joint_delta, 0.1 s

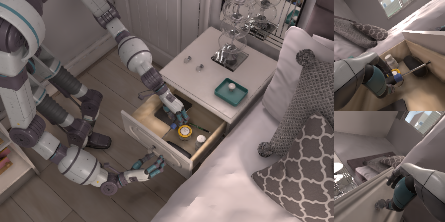R joints 15 11 -1 61 -25 61 101, 531 -193 559, 46 89 0, 82 -42 39, 46, tips 14 25 153, 33 91 154, 9 91 154. L joints 29 28 -45 100 -5 -37 37, 588 23 568, 23 -11 -97, -88 39 -26, 25, tips 21 -34 153, 32 -78 154, 9 -80 154. Torso joints 464. Base. Camera 793 -895 2018, -15 55 -82, 97 23 -3

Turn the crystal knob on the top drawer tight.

R497499499503500498501508t510492501i500501500m500500500 L499499500501499500500485t505462485i499518493m499517493 B500500500
